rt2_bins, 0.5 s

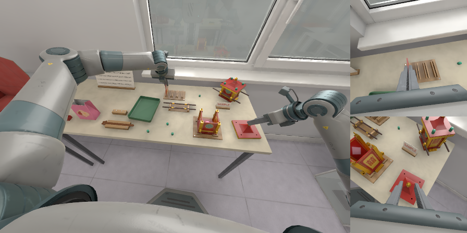R 553 -334 91, 40 23 -89, 49 -87 0, 40. L 795 174 100, 54 2 -84, 3 -100 0, 3. Base. Camera 132 11 570, 63 10 -77, 15 -99 0

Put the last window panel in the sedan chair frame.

0 128 128 128 128 128 128 175 93 79 156 128 127 55 255 128 128 128
